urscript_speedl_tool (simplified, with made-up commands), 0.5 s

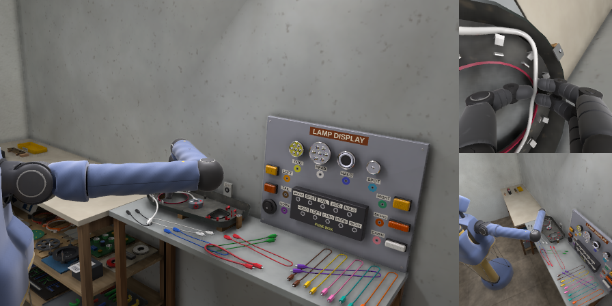R -286 793 1991, -24 81 54, -8 -57 82, 4, tips 0 -15 158, 15 12 160, -15 10 161. Base. Camera 832, 1 28 96, 100 -4 0

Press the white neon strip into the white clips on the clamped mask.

speedl(in_tool([0.002, 0.003, 0.000, 0.00, 0.00, 0.00]), a=5)
rq_move(255)
set_thumb([0.000, 0.000, 0.000])
set_index([0.000, 0.000, 0.000])
set_middle([0.000, 0.000, 0.000])
set_base([0.000, 0.000, 0.000])
